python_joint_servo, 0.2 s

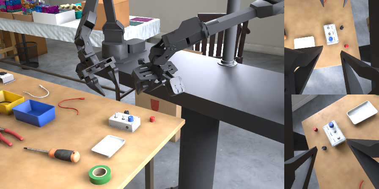R joints 31 21 107 45 47 92, 385 -152 126, -8 56 -83, 100 1 -9, 66. L joints 47 30 80 27 52 113, 385 17 170, -3 -49 -87, -98 17 -6, 40. Camera 1050 620 586, -66 -61 -43, -67 74 -2
right.servo_j([0.539, 0.364, 1.871, 0.789, 0.825, 1.602])
right.gripper.move(0.066)
left.servo_j([0.816, 0.525, 1.395, 0.475, 0.906, 1.965])
left.gripper.move(0.040)

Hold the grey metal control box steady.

right.servo_j([0.552, 0.449, 1.825, 0.870, 0.846, 1.418])
left.servo_j([0.830, 0.635, 1.251, 0.455, 0.971, 1.946])
